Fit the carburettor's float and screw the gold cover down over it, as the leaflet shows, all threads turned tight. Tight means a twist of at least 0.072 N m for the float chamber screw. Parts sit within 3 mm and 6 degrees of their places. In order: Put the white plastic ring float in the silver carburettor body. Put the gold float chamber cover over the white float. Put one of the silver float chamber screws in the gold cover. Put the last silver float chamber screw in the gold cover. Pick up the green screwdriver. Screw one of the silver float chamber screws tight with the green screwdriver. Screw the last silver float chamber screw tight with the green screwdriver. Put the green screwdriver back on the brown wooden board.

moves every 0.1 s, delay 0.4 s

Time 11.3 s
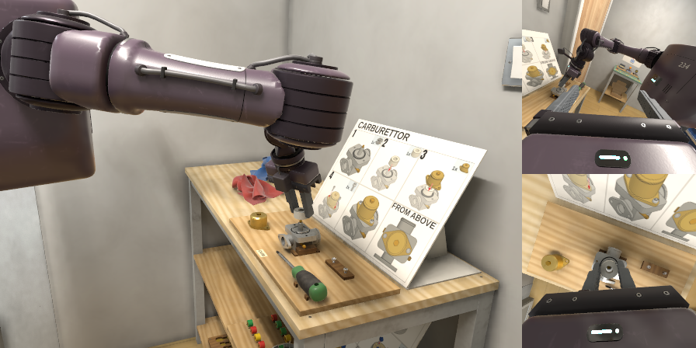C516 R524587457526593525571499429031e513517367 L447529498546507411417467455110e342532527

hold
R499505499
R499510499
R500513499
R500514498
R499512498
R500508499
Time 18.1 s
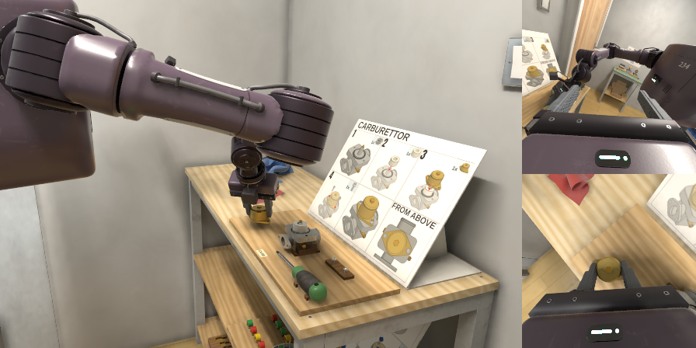C516 R500598487514586548596500472043e510526382 L447529498545507411417467455110e342531527

R500495499
hold
hold
hold
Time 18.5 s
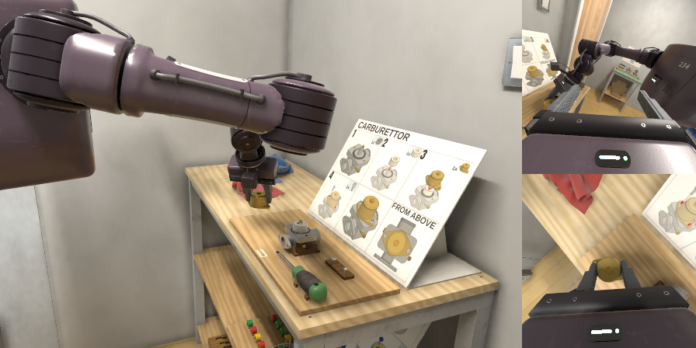C516 R500589487514587548596500472042e511522382 L447529498545507411417467455110e342531527

R503497494500502500500
R507493489500504500500
R514487481500508500500
R522484472500511500500
R528487464500514500500
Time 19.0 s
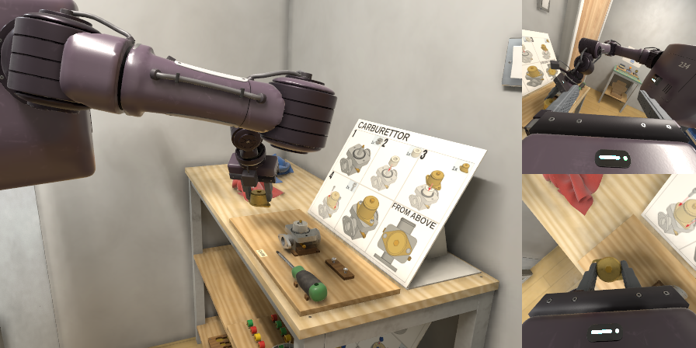C516 R500589487514587548596500472042e511522382 L447529498545507411417467455110e342531527

R532493460500517500500
R531498461500517500500
R528500464499515499500
R522502471500512499500
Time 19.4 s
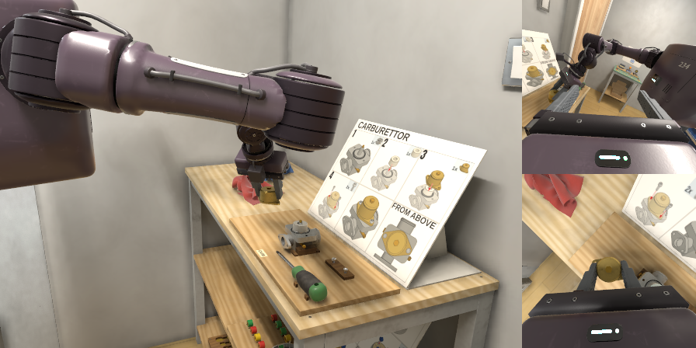C516 R508583478520587546591500459042e513519375 L447529498545507411417467455110e342531527

R516504479500509500500
R508507488500505500500
R503507496
R500504499
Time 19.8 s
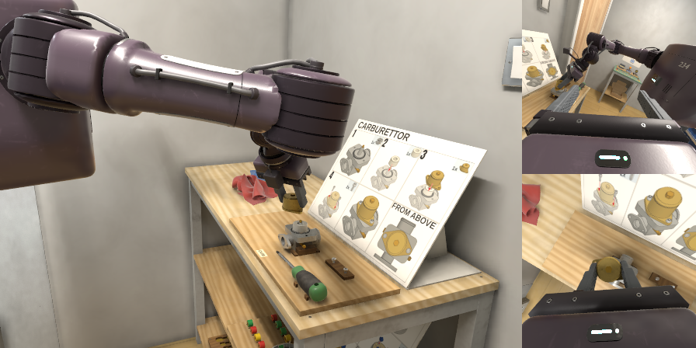C516 R521583461531587539579500438042e512518362 L447529498545507411417467455110e342531527

hold
hold
hold
hold
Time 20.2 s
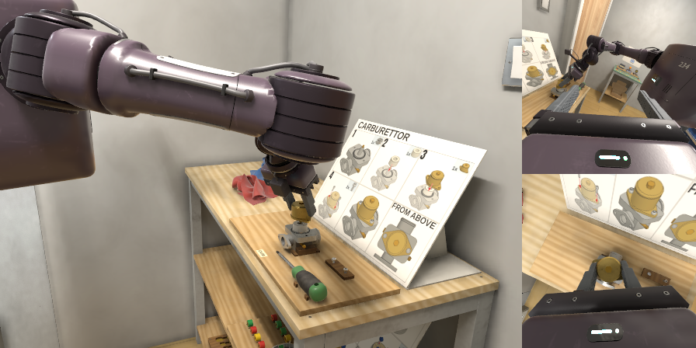C516 R524586457533587537574500433042e511519358 L447529498545507411417467455110e342531527

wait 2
R500506499
R500513499500501500500
R499514499e500503502
R499512498
R500509499
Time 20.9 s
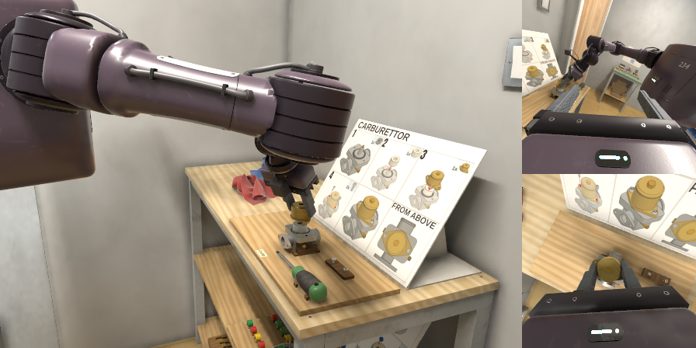C516 R524586457534586537575500433042e511519358 L447529498545507411417467455110e342531527

R499507499
R499503499
hold
hold
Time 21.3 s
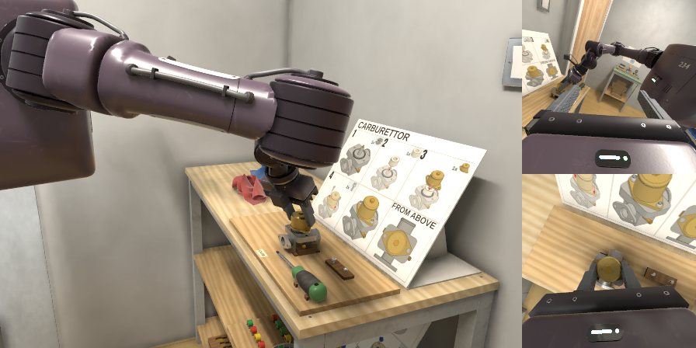C516 R524592457534587537574500433042e511520358 L447529498545507411417467455110e342531527

R500500499500500500515
hold
hold
hold
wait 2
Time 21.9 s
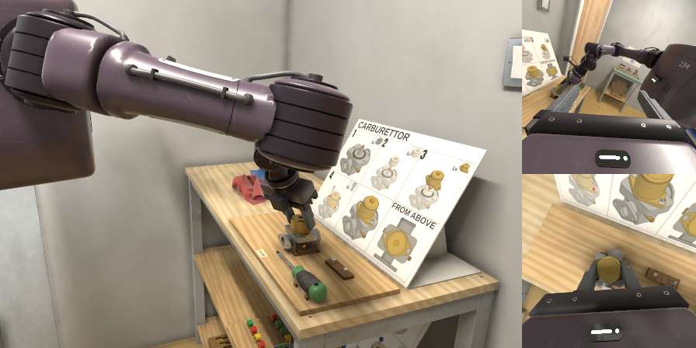C516 R524593457534586537574500433042e511521358 L447529498545507411417467455110e342531527

hold
R499499499
hold
hold
R499494499
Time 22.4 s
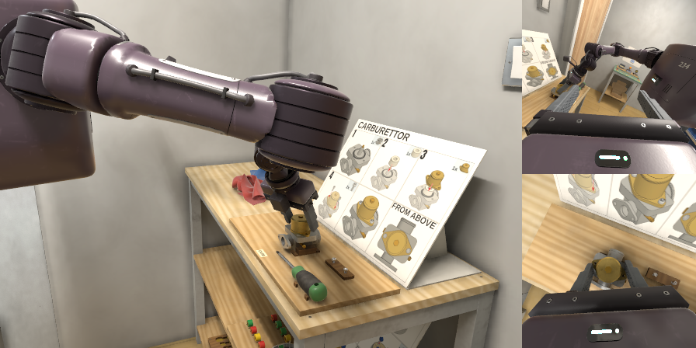C516 R524594457534587537574500433057e511521358 L447529498545507411417467455110e342531527

R500487498500499500497
R502478496498495502500
R504474492495489503500
R509484485490478506500
R513498478486468508480
R516505474483463507500
